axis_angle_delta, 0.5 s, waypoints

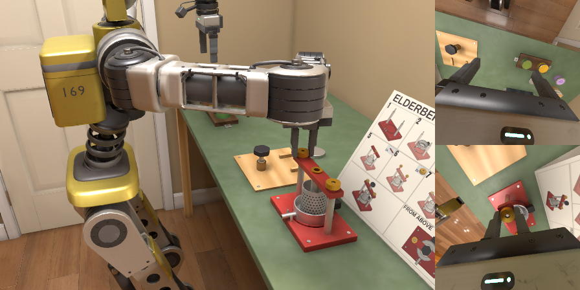R 426 -181 954, 0 0 -100, 97 -24 0, 28. L 314 254 1095, 0 0 -100, 0 100 0, 110. Base. Camera 6 -936 1417, 24 85 -46, 96 -28 -3

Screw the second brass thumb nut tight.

right position: 0.0 0.0 0.1; rotation: 0.10 0.07 0.99 0.1; gripper: 4.3
left position: 0.0 0.0 0.0
base: 0.0 0.0 0.0
